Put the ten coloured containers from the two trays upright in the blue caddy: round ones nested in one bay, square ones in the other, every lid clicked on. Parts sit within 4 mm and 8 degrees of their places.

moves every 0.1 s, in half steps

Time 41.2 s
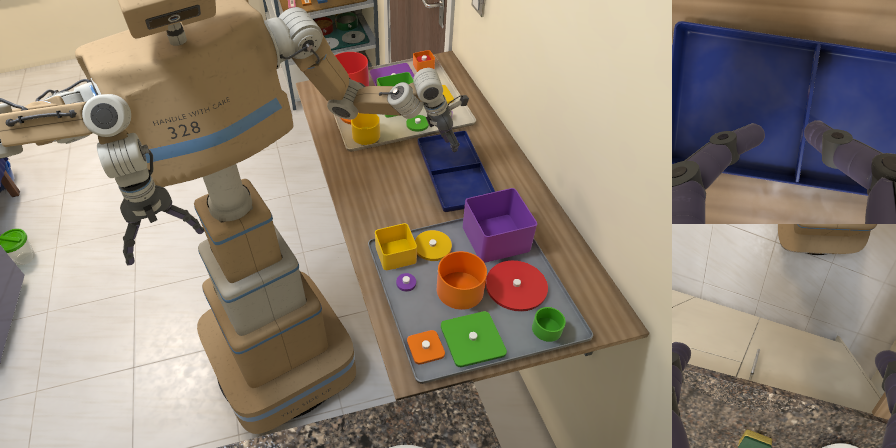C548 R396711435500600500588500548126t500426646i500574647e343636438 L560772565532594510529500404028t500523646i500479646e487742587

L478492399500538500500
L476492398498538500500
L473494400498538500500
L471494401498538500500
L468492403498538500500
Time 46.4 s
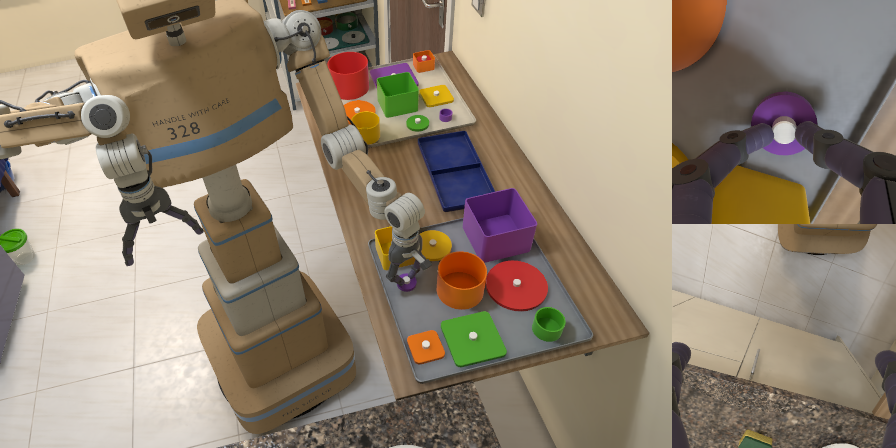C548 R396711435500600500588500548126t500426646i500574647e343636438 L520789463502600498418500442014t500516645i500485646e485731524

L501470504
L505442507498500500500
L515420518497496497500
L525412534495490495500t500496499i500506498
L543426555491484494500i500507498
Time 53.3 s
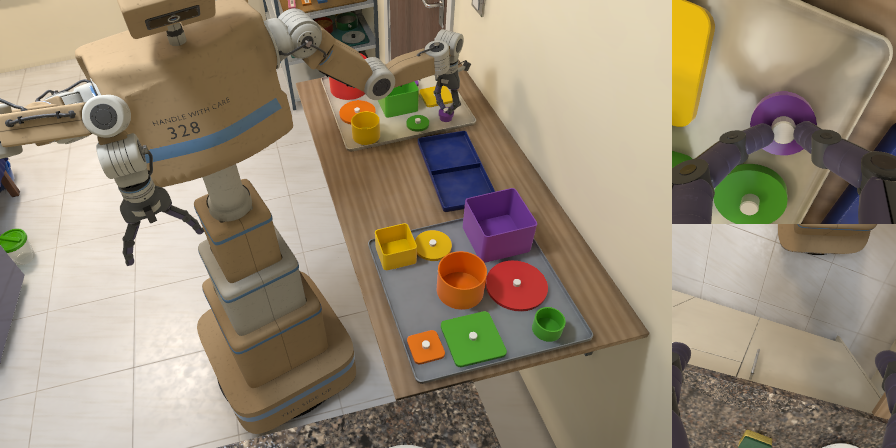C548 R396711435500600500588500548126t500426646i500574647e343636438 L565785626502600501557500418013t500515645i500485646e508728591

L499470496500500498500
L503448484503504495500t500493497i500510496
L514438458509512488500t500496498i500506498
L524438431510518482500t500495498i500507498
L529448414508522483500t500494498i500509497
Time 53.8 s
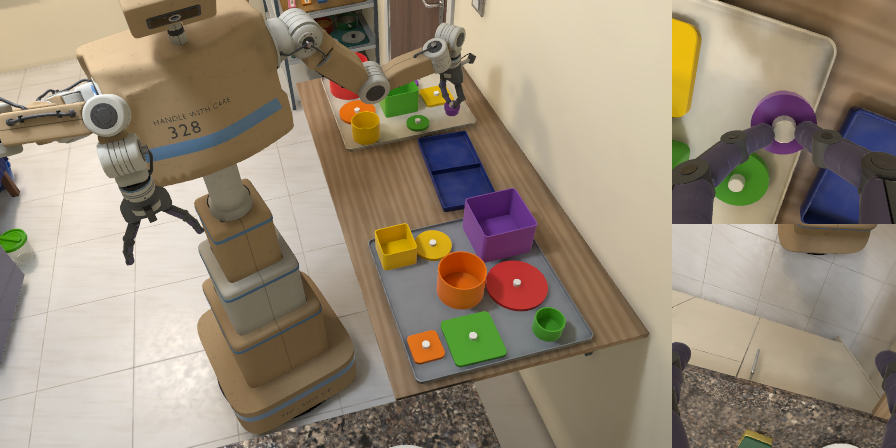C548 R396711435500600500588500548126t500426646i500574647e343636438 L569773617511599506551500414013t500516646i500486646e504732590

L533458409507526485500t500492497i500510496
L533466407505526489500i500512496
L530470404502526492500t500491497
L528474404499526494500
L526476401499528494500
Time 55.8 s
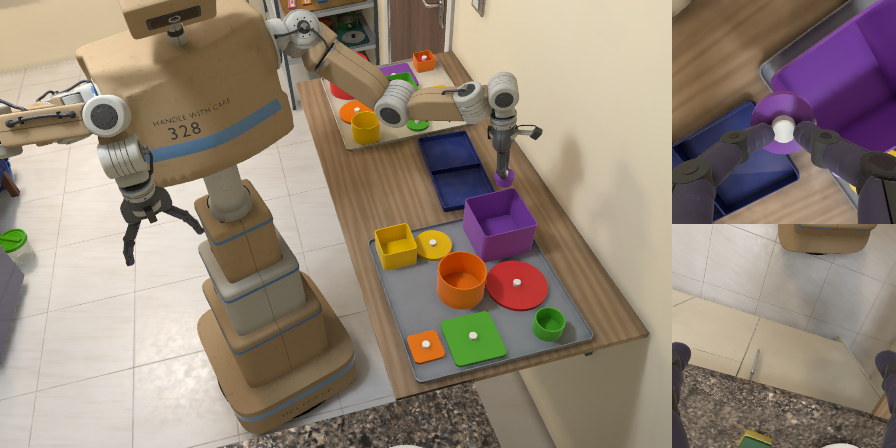C548 R396711435500600500588500548126t500426646i500574647e343636438 L585752515512599496466501406013t500515646i500486646e520715543

Lt500496498i500507497
Lt500497499i500505498
hold
hold
hold
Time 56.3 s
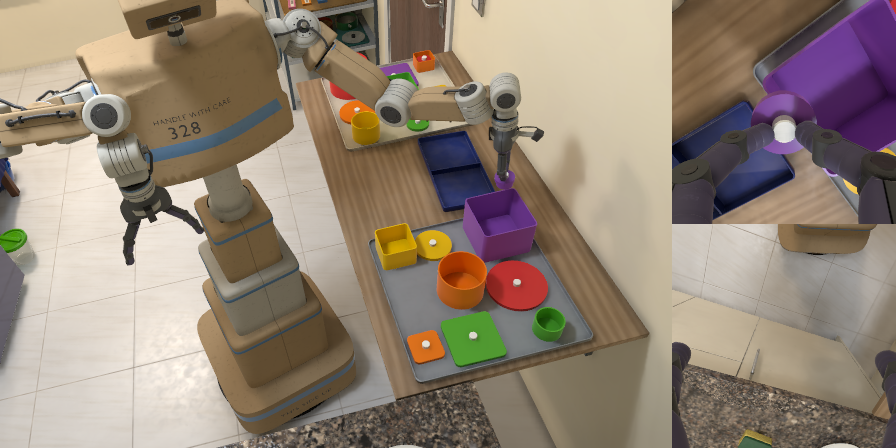C548 R396711435500600500588500548126t500426646i500574647e342636438 L585752514511599496466500406014t500516646i500486646e520714543

B503500500
B507499500
B512498500
B516498500
B521497500
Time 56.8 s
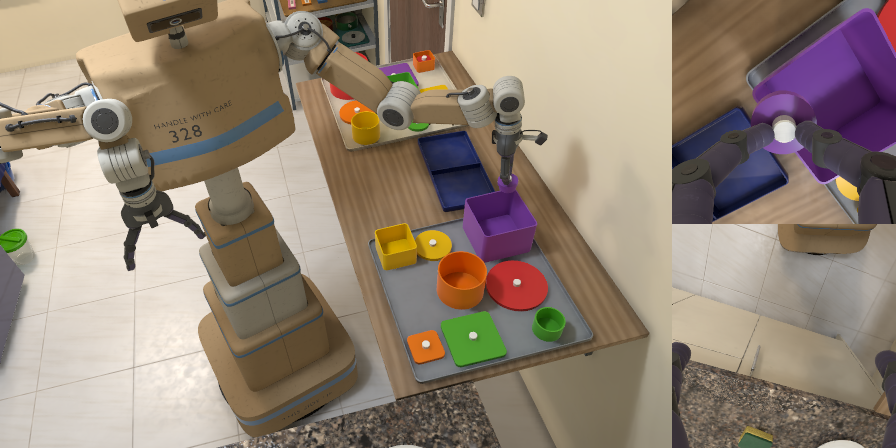C548 R397711432500600500588500548126t500426646i500574647e344636433 L587752510511599496466500406014t500516646i500486646e522714538

B526497500
B529496500
B532496500
B535495500
B539495500
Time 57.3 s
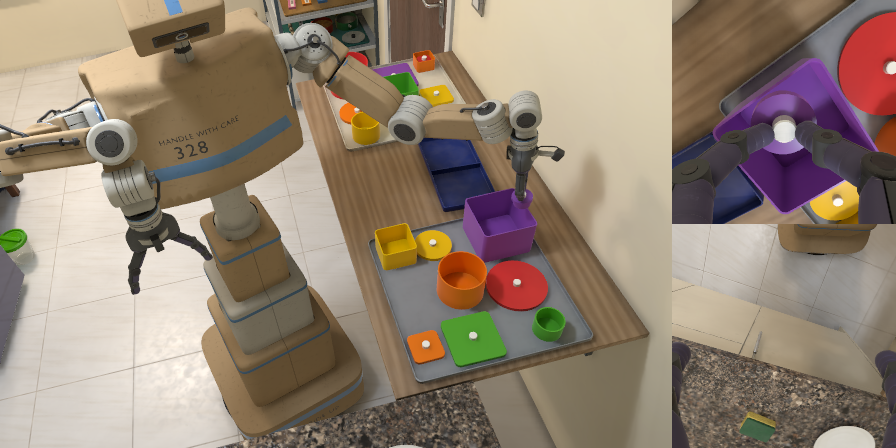C548 R403711417500600500588500548126t500426646i500574647e350636418 L592752496511599496466500406014t500516646i500486646e528714523

B540495500
B541495500
L495496503500502500500 B542494500
L495496503 B543494500
B542494500
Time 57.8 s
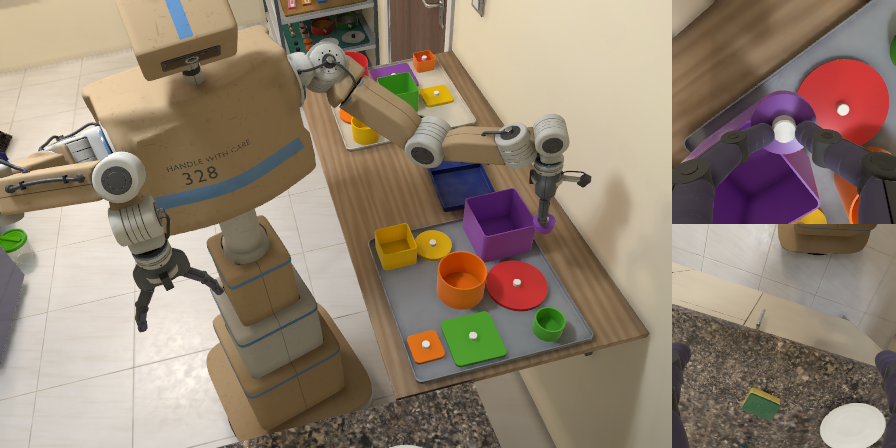C548 R412711394500600500588500548126t500426646i500574647e359636397 L601752473511599496465500406014t500516646i500486646e536714502

B542494500
B539495500
B538495500
B536495500
B532496500
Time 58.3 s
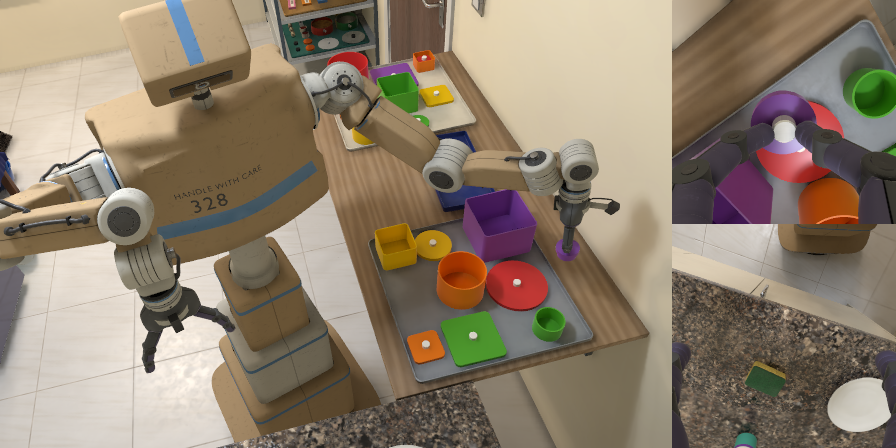C548 R420711374500600500588500548126t500426646i500574647e366636377 L609752452511599496465500406014t500516646i500486646e544714482

B529497500
B525497500
B521497500
B516498500
B511498500
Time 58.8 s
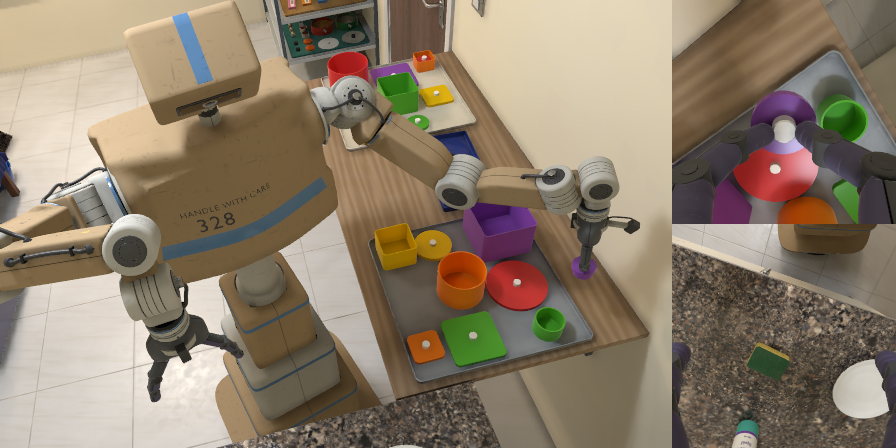C548 R425711362500600500588500548126t500426646i500574647e371636365 L614752440511599496465500406014t500516646i500486646e549714470

B506499500
hold
hold
hold
hold
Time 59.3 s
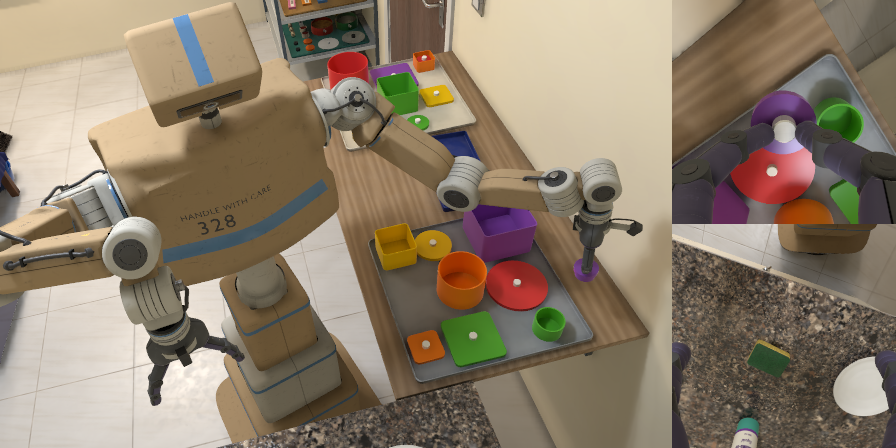C548 R425711361500600500588500548126t500426646i500574647e372636363 L614752440511599496465500406014t500516646i500486646e549714468

hold
hold
hold
hold
L491496486500504502500
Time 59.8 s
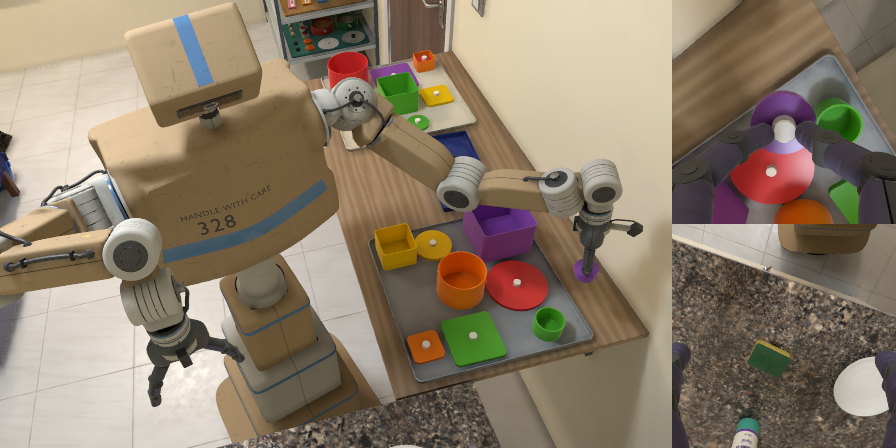C548 R425711361500600500588500548126t500426646i500574647e372636363 L614752439511599496465500406014t500516646i500486646e549714468

L483502465502510502500
L466524449503514505500
L448546441505516507500
L436554455505514507500
L431554476503512507500
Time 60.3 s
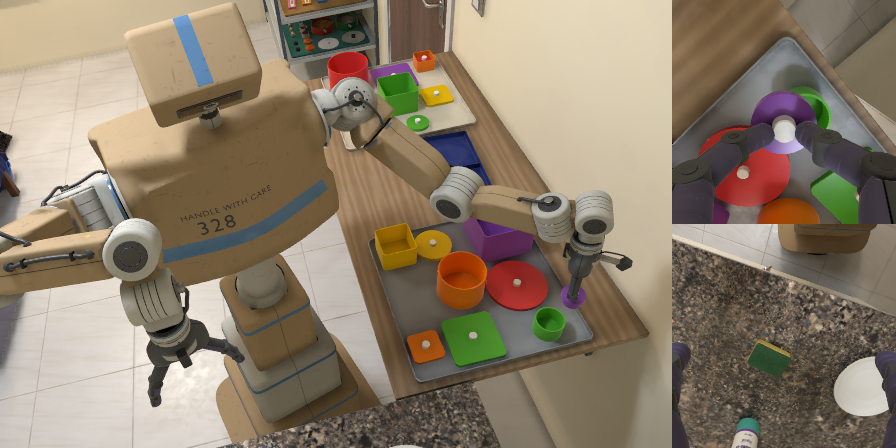C548 R425711361500600500588500548126t500426646i500574647e372636363 L604761427505600498454501411014t500516646i500486646e544717462

L446546492501508504500
L469534499500504502500
L485516501500502502500
L493504503
hold
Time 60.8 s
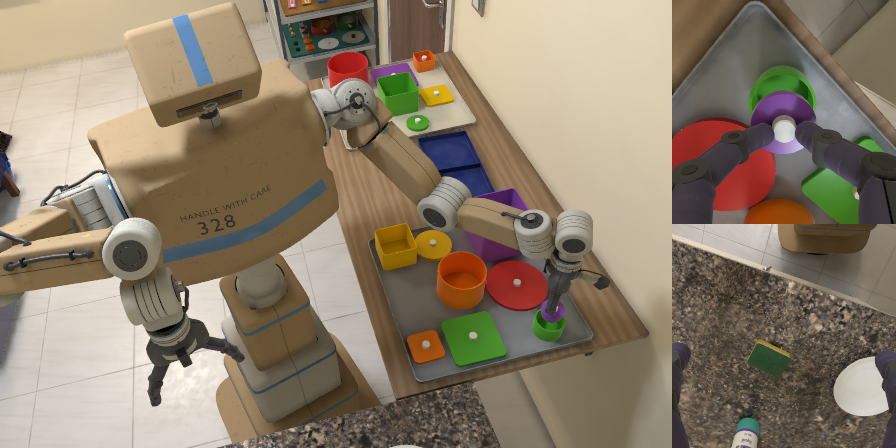C548 R425711361500600500588500548126t500426646i500574647e372636363 L597770425502600499450500413014t500516646i500486646e539723462

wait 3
L496494501
hold
hold
L497496503
hold
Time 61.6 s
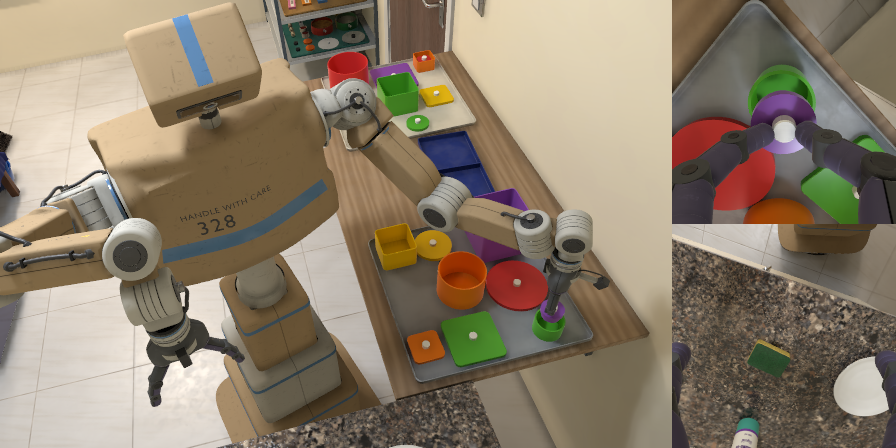C548 R425711361500600500588500548126t500426646i500574647e372636363 L597770425502600498450500413014t500516646i500486646e539723462

hold
hold
L500512502
L502530500
L500542500
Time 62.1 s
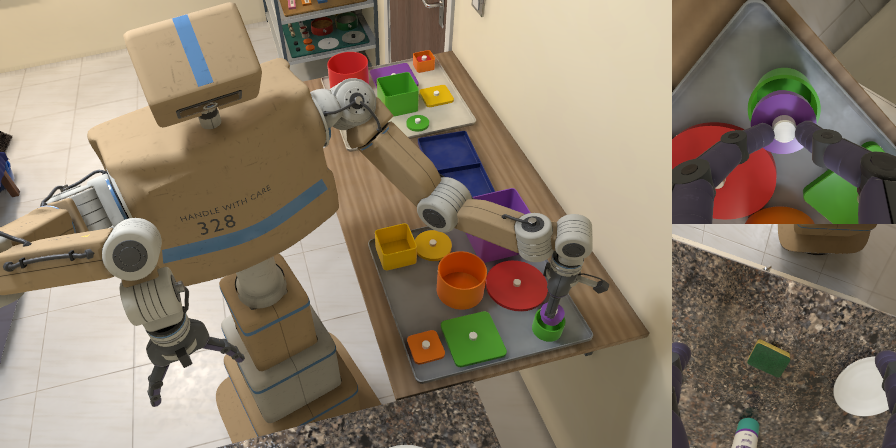C548 R425711361500600500588500548126t500426646i500574647e372636363 L597774426502600499450500413014t500516646i500486646e539723462

L498546502t500495498
L496536501t500494498i500507498
L496526501t500495498i500505498
L496516501t500496498
L498508502t500497499i500504499
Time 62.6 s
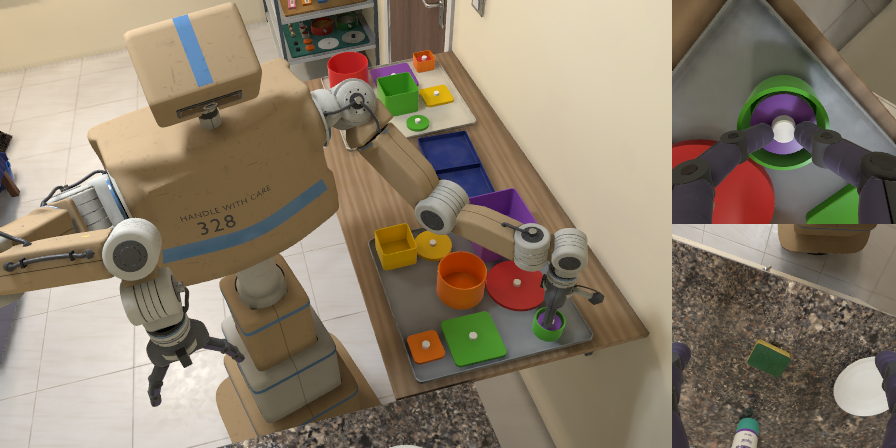C548 R425711361500600500588500548126t500426646i500574647e372636363 L597783425502600499450500413014t500515646i500485646e538723461

Lt500499500i500502500
L498494502t500501500i500499500
Lt500503500i500497500
hold
hold
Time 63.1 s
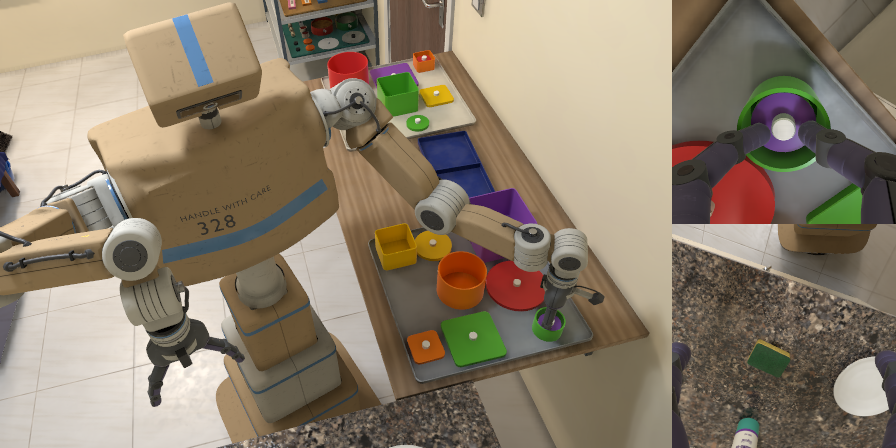C548 R425711361500600500588500548126t500426646i500574647e372636363 L597783425502600498450500413020t500519646i500482647e538723461

hold
L492470500
L485448495500502500500t500504500i500496500
L456456478502504500500
L427474459502506500500
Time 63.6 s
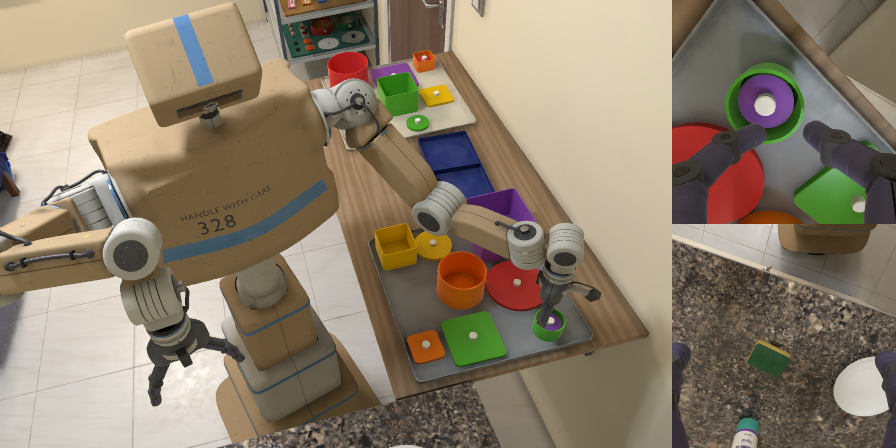C548 R425711361500600500588500548126t500426646i500574647e372636363 L591776422503600499448501414027t500522646i500479647e536725461

L411496449500508502500
L409512449500508502500
L414520452502508502500
L422520456502508502500
L441518468500506502500
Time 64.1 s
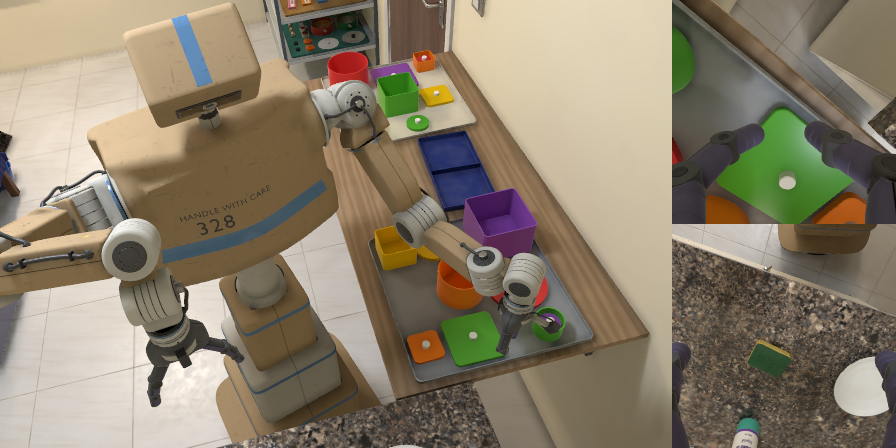C548 R425711361500600500588500548126t500426646i500574647e372636363 L571779410502600500443501418028t500523646i500478647e526731459

L460516479
L481508492500502500500
L494500499500502500500
hold
hold
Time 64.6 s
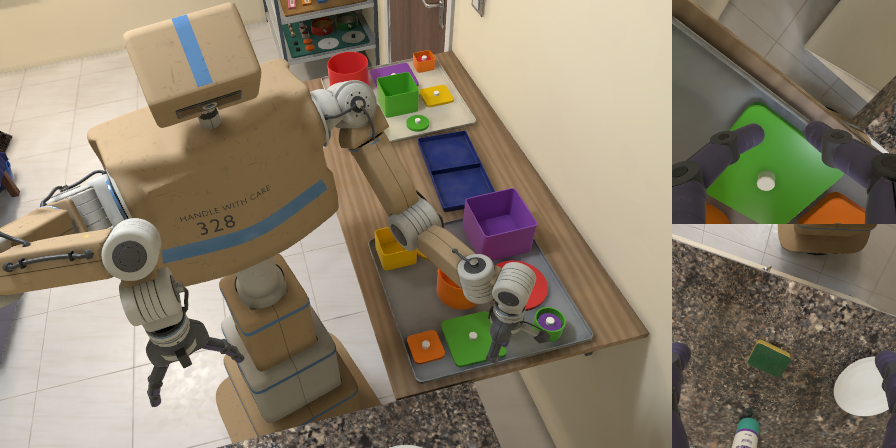C548 R425711361500600500588500548126t500426646i500574647e372636363 L566782406501600500441500419028t500523646i500478647e523732458

hold
hold
L499498504
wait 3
R497494503 L500492502
R497480503e504484499 L500480502e501478494
R498464502e504466499 L498464502e501460494
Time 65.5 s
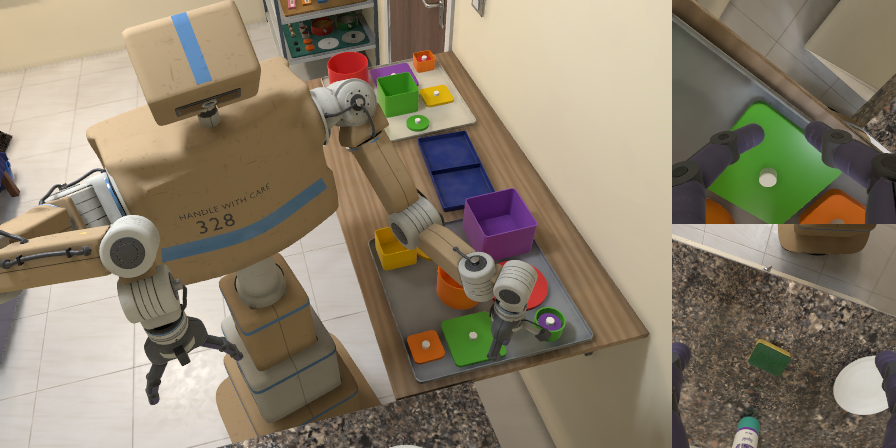C548 R425708361500600500588500548126t500426646i500574647e372635363 L566779406501600499441500419028t500523646i500478647e523731458

R500450502e504456501 L498450502e504450493
R497448503e505456503 L497446503e506452493
R497454503e504460501 L498452502e504454493
R500456502e504460499 L498456502e502454492
R500458502e504462499 L498458502e502454492
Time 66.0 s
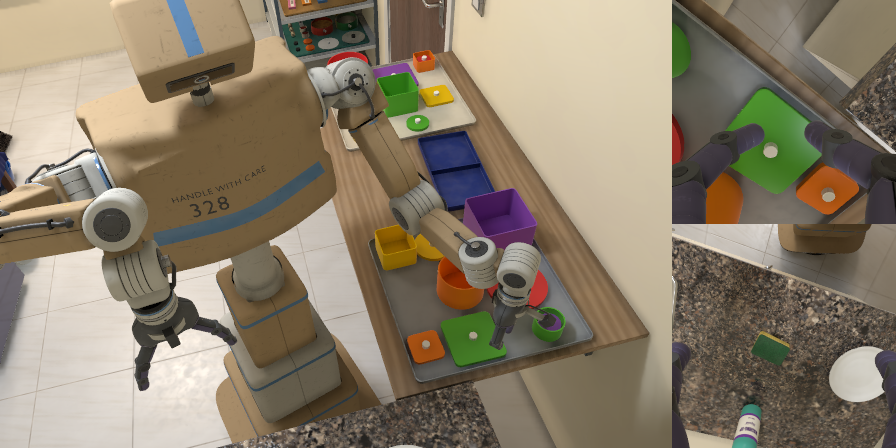C548 R425696361500600500588500548126t500426646i500574647e372623364 L566767406501600499441500419028t500523646i500478647e524719458

R497466503e505466497 L500464502e500454492
R497482503e503478495 L499480504e498464491
L497492503
hold
hold
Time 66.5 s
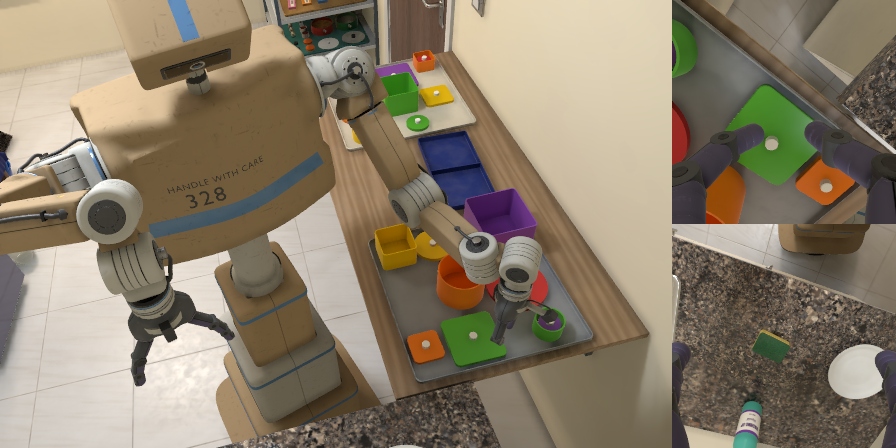C548 R425693361500600500588500548126t500426646i500574647e372618363 L566764406501600499441500419028t500523646i500478647e524713457

hold
L477494501500502500500
L451496501500504500500
L424512508500506500500
L408530518500506502500
